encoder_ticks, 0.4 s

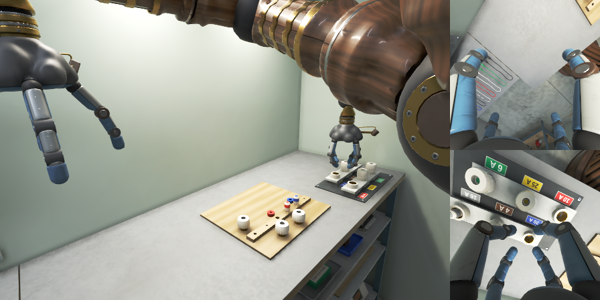R joints 85 103 -112 111 94 -66 -45, 522 -576 102, 0 -1 -100, 38 93 -1, 56, tips 0 -38 179, 38 0 179, 0 37 179, -38 0 179. L joints -31 109 78 108 -111 -95 10, 578 453 391, 0 0 -100, 0 -100 0, 195, tips 0 110 179, 110 0 179, 0 -110 179, -110 0 179. Torso joints 314. Base. Camera 95 468 501, 74 -61 -30, -65 -76 -5
3018,3219,777,3314,3119,1301,1534,56,0,-38,179,38,0,179,0,37,179,-38,0,179,1696,3285,2936,3274,780,966,2165,195,0,110,179,110,0,179,0,-110,179,-110,0,179,314,0,0,2048

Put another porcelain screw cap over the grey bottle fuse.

2960,3224,783,3445,3074,1307,1570,56,0,-38,179,37,0,179,0,37,179,-38,0,179,1695,3285,2936,3274,780,966,2165,195,0,110,179,110,0,179,0,-110,179,-110,0,179,314,0,0,2048
